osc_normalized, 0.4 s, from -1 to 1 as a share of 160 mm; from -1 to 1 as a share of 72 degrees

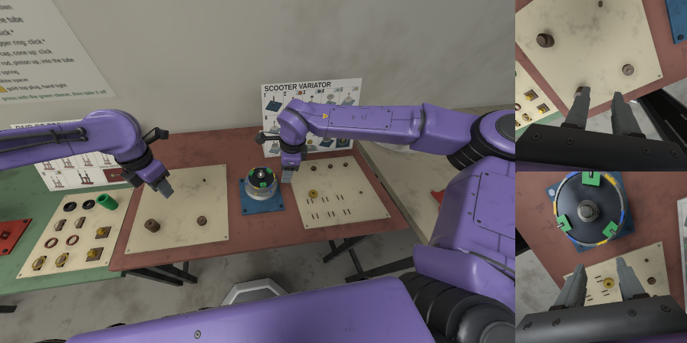R 456 -154 140, 0 0 -100, 98 -20 1, 46. L 425 216 176, 0 0 -100, -62 -78 0, 34. Base. Head -9 53. Camera 124 -11 605, 60 -9 -80, -15 -99 0

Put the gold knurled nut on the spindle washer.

[-0.077, -0.418, -0.297, -0.001, 0.001, 0.213, 0.01, 0.000, 0.000, 0.000, 0.000, 0.000, 0.000, 0.27, 0.000, 0.000, 0.000, 0.000, 0.000]
